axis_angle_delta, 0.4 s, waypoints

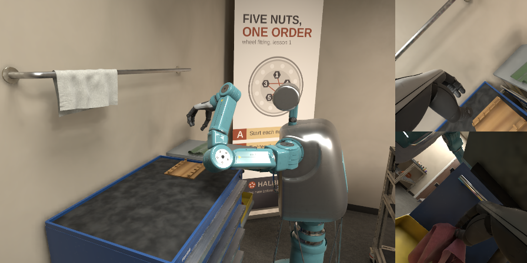R 476 1 751, -3 62 -78, -4 78 62, 0, tips 15 44 121, 21 57 125, 4 55 124. L 493 275 1178, 31 0 -95, -95 2 -31, 36, tips 15 -21 124, 21 -72 125, 4 -73 125. Base. Camera -36 1286 1439, 45 -86 -24, -89 -46 -1

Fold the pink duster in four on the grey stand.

right position: 0.1 3.7 -0.7; rotation: -1.00 -0.06 -0.05 4.6; thumb: 0.2 1.9 -0.9; index: -0.1 -1.6 -0.6; middle: 0.0 -0.5 -0.2
left position: 0.0 0.0 0.0; gripper: 3.6; thumb: 0.0 0.0 0.0
base: 0.0 0.0 0.0
